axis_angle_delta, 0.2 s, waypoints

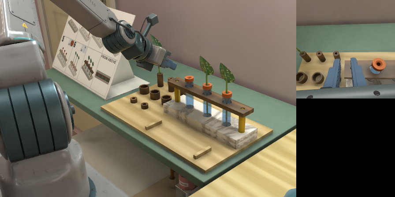R 604 283 165, 80 5 -60, 6 -100 1, 18. Camera -136 -553 624, 55 70 -45, 77 -64 -7

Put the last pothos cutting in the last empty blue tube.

position: 1.7 5.1 -1.0; rotation: 0.17 -0.36 0.92 0.5
